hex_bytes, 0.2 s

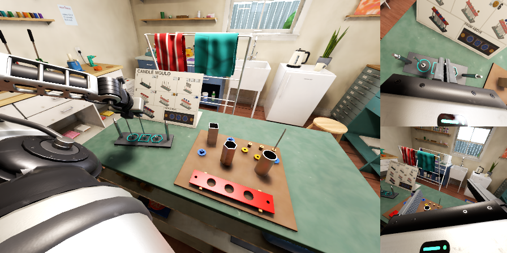R 354 2 74, -1 7 100, 91 -40 4, 110. L -226 301 482, 2 77 64, 100 -1 -2, 4. Base. Head 41 38. Camera 460, 0 61 79, 100 0 0

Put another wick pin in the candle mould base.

8008008008008008000007DA7EB81F80C8067F6FFF800800800800800
